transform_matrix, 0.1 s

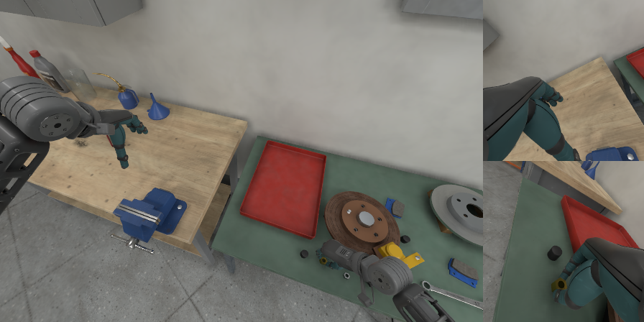R 399 -275 19, 0 0 -100, 71 70 0, 7, tips 16 32 124, 17 62 125, 7 45 62, -10 43 56. L 557 308 397, 0 0 -100, -100 0 0, 96, tips 15 12 123, 21 -106 124, 4 -106 125, -13 -107 122. Base. Camera 234 5 778, 61 4 -79, 7 -100 0
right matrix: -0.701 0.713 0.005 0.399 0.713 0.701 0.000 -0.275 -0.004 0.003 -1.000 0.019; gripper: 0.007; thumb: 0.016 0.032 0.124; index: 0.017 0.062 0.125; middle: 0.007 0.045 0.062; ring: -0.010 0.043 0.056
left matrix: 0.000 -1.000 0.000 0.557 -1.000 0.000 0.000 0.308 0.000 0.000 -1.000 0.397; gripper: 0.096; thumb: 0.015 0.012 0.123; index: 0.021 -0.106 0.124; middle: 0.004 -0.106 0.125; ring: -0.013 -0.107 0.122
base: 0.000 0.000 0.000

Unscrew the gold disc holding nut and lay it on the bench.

right matrix: -0.701 0.713 0.006 0.399 0.713 0.701 0.000 -0.275 -0.004 0.004 -1.000 0.014; gripper: 0.000; thumb: 0.018 0.047 0.119; index: 0.019 0.046 0.119
